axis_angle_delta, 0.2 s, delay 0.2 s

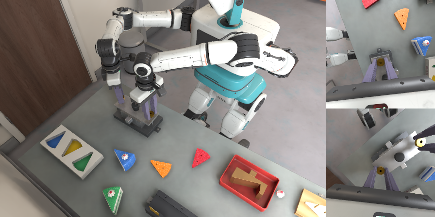R 528 -189 97, 0 0 -100, 58 82 0, 29. L 498 -30 97, 0 0 -100, 100 9 0, 28. Camera 833 434 832, -41 -47 -78, -72 70 -5

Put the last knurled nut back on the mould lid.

right position: 0.1 0.0 -0.6; rotation: -0.15 -0.14 0.98 0.5; gripper: 1.9
left position: 0.0 0.0 -0.5; gripper: 1.8
